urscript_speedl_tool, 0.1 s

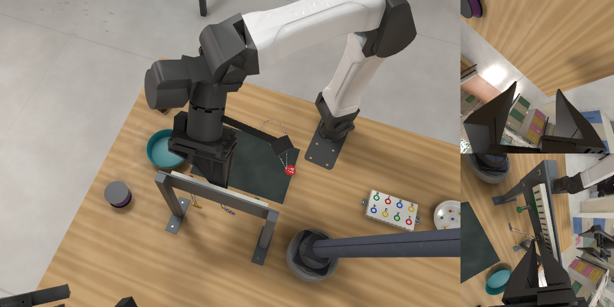R -20 642 219, -14 79 -60, -30 -61 -74, 10. L -280 718 14, -36 91 23, 16 30 -94, 75. Camera 842, -1 92 40, 100 1 0

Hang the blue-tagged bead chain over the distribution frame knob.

speedl(in_tool([0.002, -0.028, -0.051, 0.10, 0.03, 0.01]), a=5) # right
rq_move(161) # right
speedl(in_tool([0.000, 0.000, 0.000, 0.00, 0.00, 0.00]), a=5) # left
rq_move(0) # left
